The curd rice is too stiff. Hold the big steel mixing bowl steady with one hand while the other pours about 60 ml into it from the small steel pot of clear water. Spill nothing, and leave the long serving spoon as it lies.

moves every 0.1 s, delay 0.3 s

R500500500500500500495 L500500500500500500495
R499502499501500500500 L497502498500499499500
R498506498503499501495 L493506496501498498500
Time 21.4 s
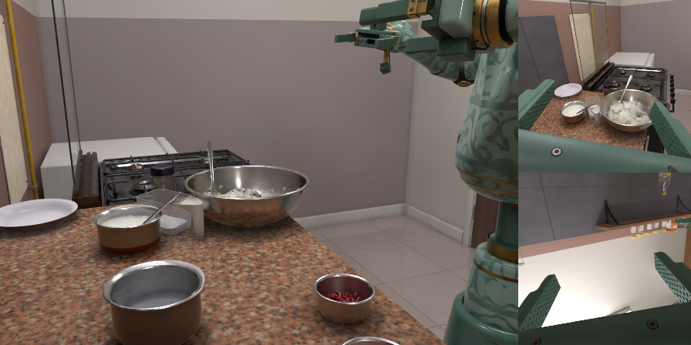C514 R560489555432507427573514433110e661513619 L544491418432507573571530563110e632536394

R495513497506498502500 L485513492502495496495
R491521495510497503495 L476520488503492494500
R487528494513496505500 L467527483504489492495
R485533492516496505495 L461532480505487490500
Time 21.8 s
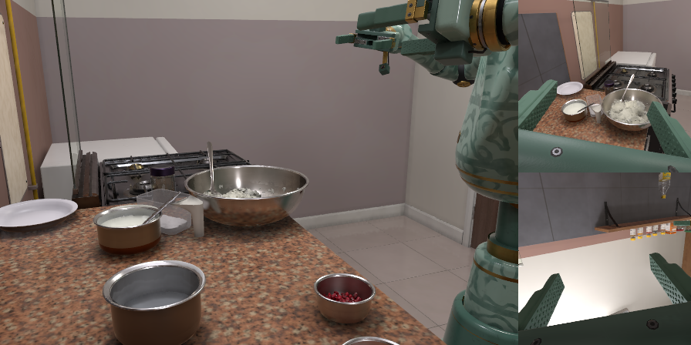C514 R560491555432508427573516434100e661513619 L542493417431507572571528565100e631536394

R485535492517496505500 L459535478506486489495
R486536493517496505495 L459535478506485489500
R486534493517495505500 L460534479505485489495
R486533493517495505495 L462533479505485488500e481505502
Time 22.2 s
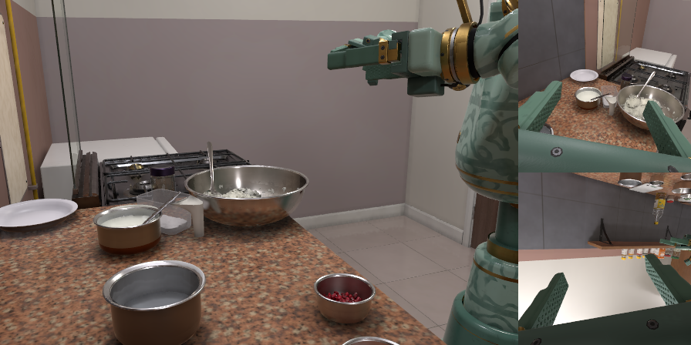C514 R554503551435518426575534443090e656515617 L528505410422512561563515577090e629538395

R486532494517496506500 L463533479505484488495
R487531494517496506495 L463532479505484488500
R488529495517496505500 L465531480505484488495
R488529495518495505495 L466531479506484488500
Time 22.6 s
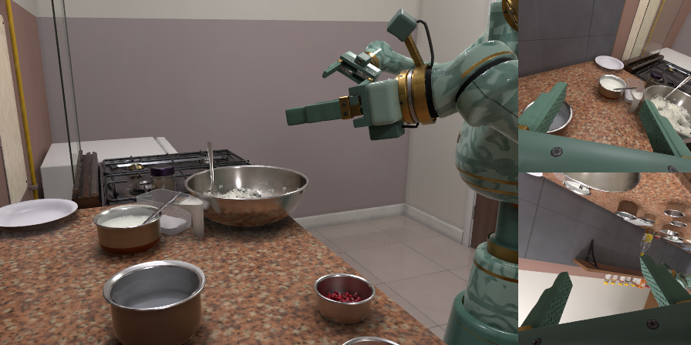C514 R548518548438530427574552458080e649517615 L512520401414521546547498588080e622539395

R488529495518495505500 L466532479506484488495
R487529495517496506495 L465531479505485488500
R487529495517496506500 L466531480505484488495
R488529495517496506495 L467531480506484488500
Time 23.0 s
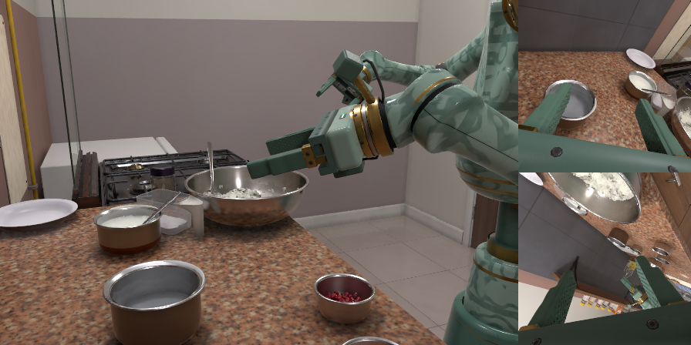C514 R543530546440542432571567478070e642517613 L498533393410533529525484595070e613541396

R488528496517496505500 L467531480506484488495e465499510
R488528496517496505495 L467531479505484488500
R487528496517495505500 L470529481505486489495e466491504
R488528495517495505495 L474525484504487491500e472486496
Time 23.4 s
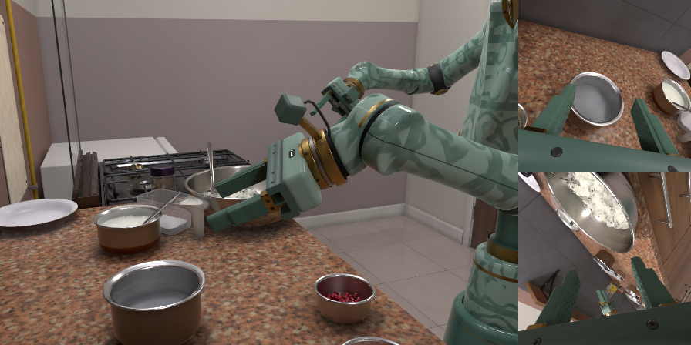C514 R537543544439552440565576500060e636518610 L484547384412546514501473596060e600540397

R489526496517496505500 L480519487503490492495e478485493
R490522497514497505495 L487512491502493495500e484489495
R492517498511497504500 L493506494502496497495e491493497
R495512498508498503497 L498502498501498499500
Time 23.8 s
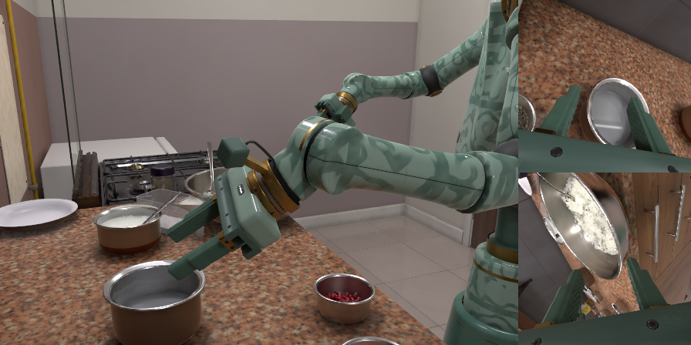C514 R532554542439561449558578523050e630519606 L472559378419558502479467592050e586537398

R498506499 L500499499500499500497
L501499500
hold
hold
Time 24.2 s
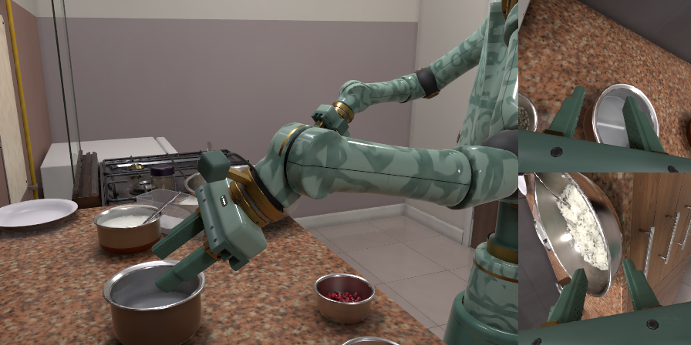C514 R529561540437564456553577536042e626520602 L469562376421561499473466590042e582534396

L500500500
L500503502
L499508503e501499498
L498515505e500498498
R500500500 L497521506
